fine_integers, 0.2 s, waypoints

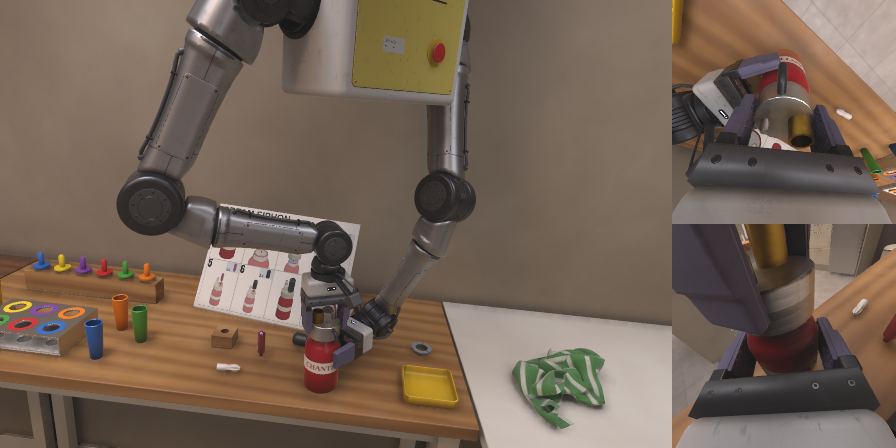R -15 79 82, -9 99 -9, 100 9 -1, 73. L -15 85 150, -1 0 -100, 35 94 0, 65. Base. Camera -625 607 606, 72 -63 -29, -64 -77 7
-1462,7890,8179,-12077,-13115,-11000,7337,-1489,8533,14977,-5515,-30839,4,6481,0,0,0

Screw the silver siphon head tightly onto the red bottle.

-1524,7938,8144,-11987,-13175,-11001,6000,-1382,8600,15037,-14795,-27695,-37,5306,4,5,-3
